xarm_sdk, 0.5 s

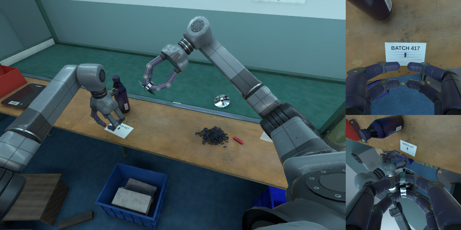R 665 -227 267, 3 77 -63, -62 -48 -62, 5, tips 22 -13 175, 22 11 175, -22 11 174, -22 -10 174. L 740 -35 55, 0 0 -100, -83 -55 0, 15, tips 22 17 156, 22 -17 156, -22 -17 156, -22 17 156. Camera 123 -39 641, 64 -34 -69, -47 -88 0
right.set_servo_cartesian([664.6, -226.9, 266.8, -135.6, 27.9, -28.0])
right.set_gripper_position(28)
right.move_thumb(21.8, -12.9, 174.7)
right.move_index(22.1, 11.3, 174.8)
right.move_middle(-22.1, 11.4, 174.1)
right.move_ring(-22.1, -10.4, 174.2)
left.set_servo_cartesian([740.1, -34.9, 54.8, -179.9, 0.2, -56.4])
left.set_gripper_position(83)
left.move_thumb(22.1, 17.0, 155.7)
left.move_index(22.1, -16.9, 155.6)
left.move_middle(-22.1, -17.5, 155.7)
left.move_ring(-22.1, 16.9, 155.6)

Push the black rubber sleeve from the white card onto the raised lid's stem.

right.set_servo_cartesian([664.1, -220.3, 273.6, -133.4, 27.4, -25.4])
right.set_gripper_position(0)
right.move_thumb(22.1, -7.4, 172.8)
right.move_index(22.1, 2.6, 171.3)
right.move_middle(-22.1, 4.4, 171.3)
right.move_ring(-22.1, -3.5, 171.5)
left.set_servo_cartesian([738.5, -37.8, 51.3, -179.9, 0.1, -56.4])
left.set_gripper_position(82)
left.move_thumb(22.1, 17.2, 155.6)
left.move_index(22.1, -17.0, 155.6)
left.move_middle(-22.1, -17.6, 155.6)
left.move_ring(-22.1, 17.0, 155.6)
